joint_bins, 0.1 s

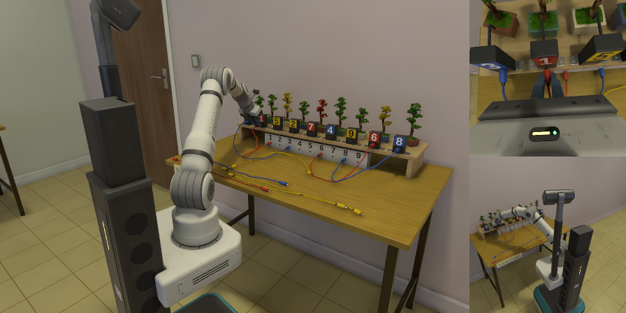R joints -37 41 71 -26 38 44, 706 413 126, 58 9 -81, 17 -99 1, 13. Torso joints 310. Base. Camera -370 -766 568, 57 74 -36, 78 -63 -4

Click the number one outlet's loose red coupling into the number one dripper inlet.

128 129 126 129 128 126 1 128 128 128 128
